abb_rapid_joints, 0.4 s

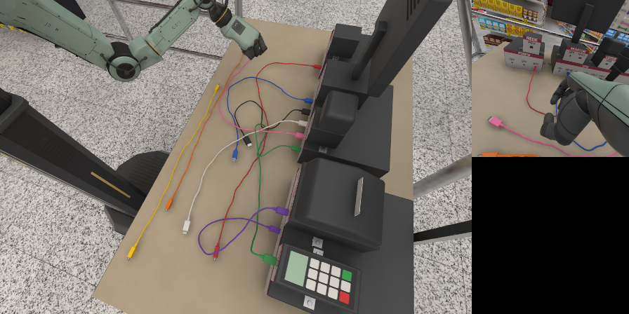R joints 41 22 93 -27 -82 70, 525 -486 92, 33 -12 -94, -31 -95 1, 12, tips 22 34 129, 23 78 130, 8 52 89, -14 48 80. Torso joints 654. Base. Camera -218 -719 679, 42 20 -89, 35 -94 -5
MoveAbsJ [40.8,22.3,93.0,-27.3,-82.4,69.6], vmax, fine, tool0;
g_MoveTo 11.9;
Set_thumb [22.3,34.5,128.9];
Set_index [23.5,78.5,130.3];
Set_middle [8.2,52.4,89.3];
Set_ring [-13.6,48.4,79.9];
Set_torso [654.1];
Set_base [0.0,0.0,0.0];

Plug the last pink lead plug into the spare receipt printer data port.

MoveAbsJ [35.3,26.5,77.5,-31.2,-70.2,85.6], vmax, fine, tool0;
g_MoveTo 11.6;
Set_thumb [22.3,34.3,128.9];
Set_index [23.5,78.1,130.2];
Set_middle [8.2,52.3,89.2];
